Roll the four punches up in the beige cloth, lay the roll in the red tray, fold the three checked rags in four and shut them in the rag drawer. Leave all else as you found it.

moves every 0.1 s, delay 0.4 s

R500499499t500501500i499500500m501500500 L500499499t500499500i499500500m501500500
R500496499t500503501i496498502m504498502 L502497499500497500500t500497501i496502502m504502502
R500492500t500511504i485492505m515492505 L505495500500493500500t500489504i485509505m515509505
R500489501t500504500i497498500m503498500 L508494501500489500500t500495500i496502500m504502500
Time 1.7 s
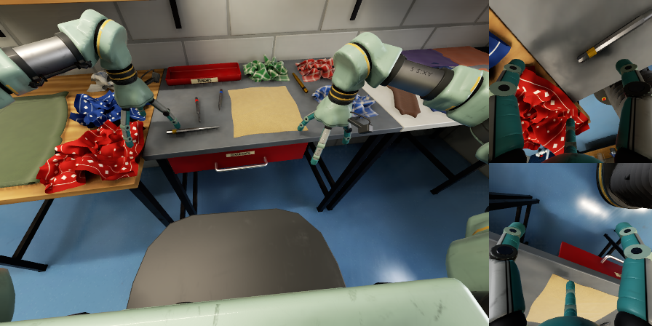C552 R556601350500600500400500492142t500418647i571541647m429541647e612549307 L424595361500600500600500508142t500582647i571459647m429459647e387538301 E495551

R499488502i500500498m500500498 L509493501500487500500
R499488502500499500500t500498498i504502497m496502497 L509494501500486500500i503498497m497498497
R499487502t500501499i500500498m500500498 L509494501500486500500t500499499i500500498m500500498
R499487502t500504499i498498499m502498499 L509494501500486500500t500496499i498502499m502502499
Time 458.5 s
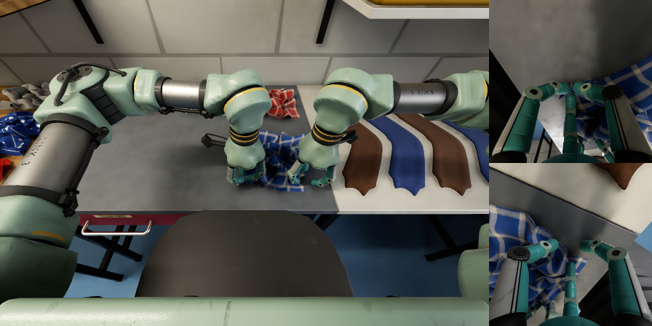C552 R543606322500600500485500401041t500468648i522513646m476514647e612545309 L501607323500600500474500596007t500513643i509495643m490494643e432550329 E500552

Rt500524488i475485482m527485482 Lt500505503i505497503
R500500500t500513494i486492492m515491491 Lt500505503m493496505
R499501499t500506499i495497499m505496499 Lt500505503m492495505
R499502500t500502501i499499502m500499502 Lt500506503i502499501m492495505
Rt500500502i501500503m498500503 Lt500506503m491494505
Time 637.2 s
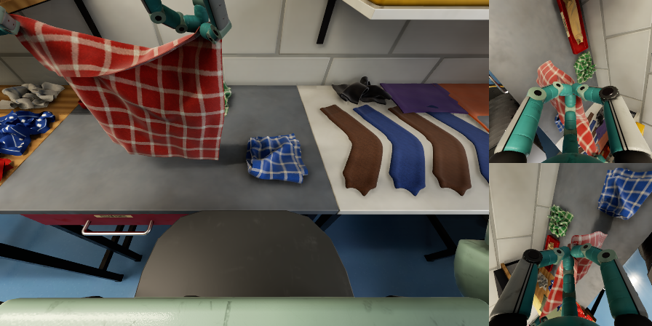C552 R487523328501576565479563425000t500492643i508504642m494499641e555488301 L419523329500577564481437575000t500509643i505499641m495497642e368515263 E500552

hold
hold
hold
hold
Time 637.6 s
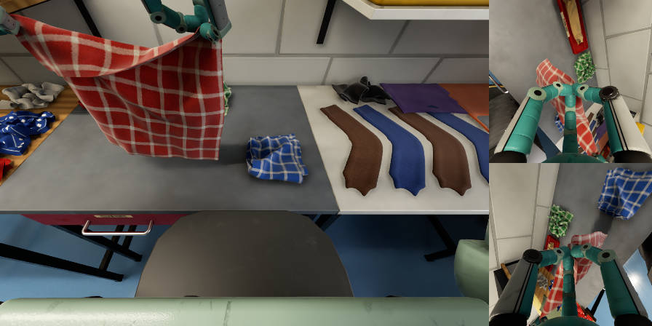C552 R487523328501576565479563425000t500492643i508504642m494499641e555488301 L419523329500577564481437575000t500509643i505499641m495497642e368515263 E500552

hold
hold
hold
hold
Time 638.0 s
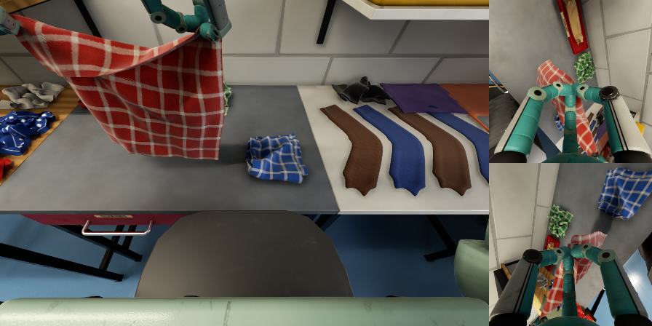C552 R487523328501576565479563425000t500492643i508504642m494499641e555488301 L419523329500577564481437575000t500509643i505499641m495497642e368515263 E500552

hold
hold
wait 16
Li477511481
hold
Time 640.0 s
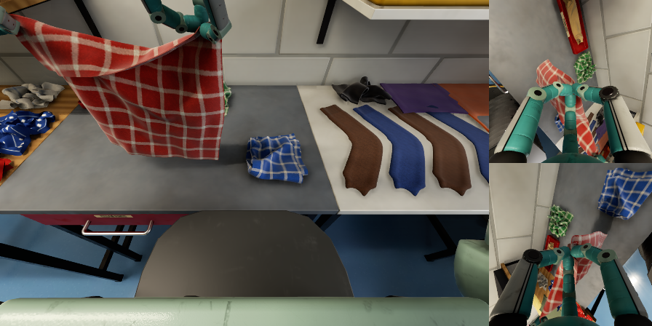C552 R487523328501576565479563425000t500492643i508504642m494499641e555488301 L419523329500577564481437575000t500509643i504499641m495497642e368515263 E500552

Lt500479487
hold
R501499494 L500500493
R501499482 L498505481t500479486i476511480
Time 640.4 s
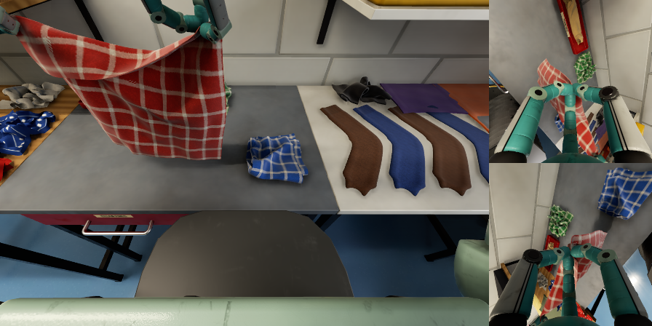C552 R487523328501576565479563425000t500492643i508504642m494499641e555488301 L419523330501577564481437575000t500509643i505500641m495497642e368515263 E500552

R502500471499500500500 L496510470500501500500
R502501465 L494514464m524515478
R502503467498501501500 L494516466499501500500
R502504473 L495518472498500500500
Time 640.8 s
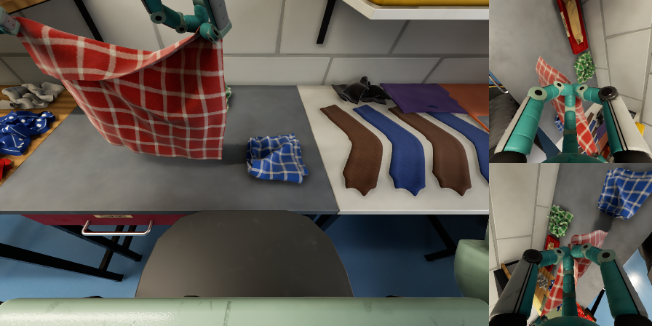C552 R487523327501576564479563425000t500492643i508504642m494499641e555487300 L419523329500577564481437575000t500509644i505500641m495496642e367516262 E500552

R502506480498500500500 L497519479497500500500m524515479
R502507486498500500500 L498520485
R502509492497500500500 L498521491497501500500
R501514498497499500500 L498523498497501500500
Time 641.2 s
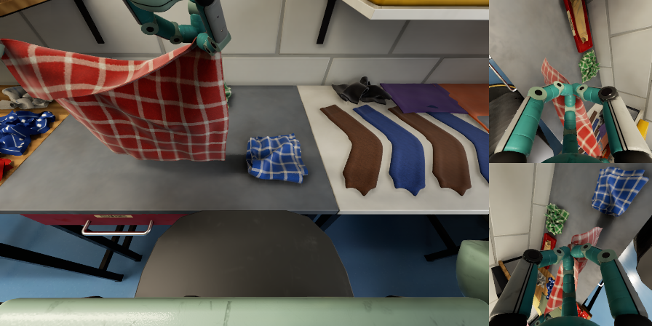C552 R487524317501577564478562425000t500492643i508504642m494499641e553486298 L417528318501577564482437576000t500509644i505500641m495496642e363522257 E500552

R501519504496499499500e498517517 L499525504496501500500
R501525511495498499500 L501528511495501501500
R501529515495498498500 L502528515495501501500
R501529517495498499500 L502527517495501501500
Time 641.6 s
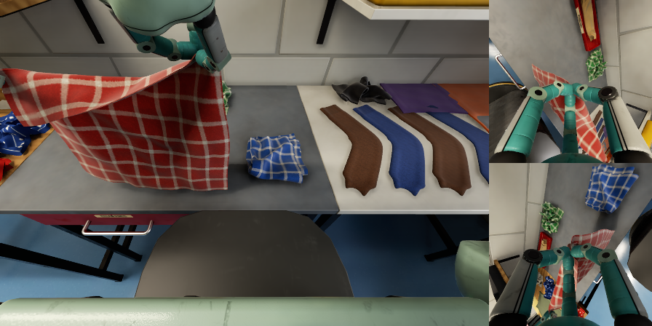C552 R487527313501579562478560423000t500492643i508504642m494499641e553487299 L415535314501578562482439577000t500509644i505500641m495496642e361527255 E500552

R502528517496498499500 L501524517496501501500
R502525518496498499500 L501522517496501501500
R502523519496499499500 L501521518496501501500
R501521521496499499500 L501519520496501500500
